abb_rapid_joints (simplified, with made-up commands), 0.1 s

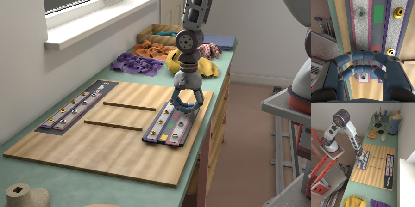R joints 68 37 131 0 12 -7, 427 -373 41, 0 0 -100, 48 -88 0, 0, tips 18 -5 129, 18 4 130, -18 5 130, -18 -5 130. Torso joints 417. Base. Camera 1322 362 581, -65 -64 -41, -71 71 0
MoveAbsJ [68.3,36.7,131.5,0.1,11.8,-6.8], v10, fine, tool0;
g_MoveTo 0.0;
Set_thumb [18.4,-5.4,129.3];
Set_index [18.4,3.8,129.6];
Set_middle [-18.4,4.9,130.1];
Set_ring [-18.4,-4.8,130.3];
Set_torso [416.8];
Set_base [0.0,0.0,0.0];

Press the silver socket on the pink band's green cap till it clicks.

MoveAbsJ [64.7,36.2,131.9,0.0,11.8,-3.2], v150, fine, tool0;
Set_thumb [18.4,12.5,113.9];
Set_index [18.4,-24.2,103.6];
Set_middle [-18.4,-24.1,103.1];
Set_ring [-18.4,24.2,102.9];
Set_base [-0.1,0.0,0.0];
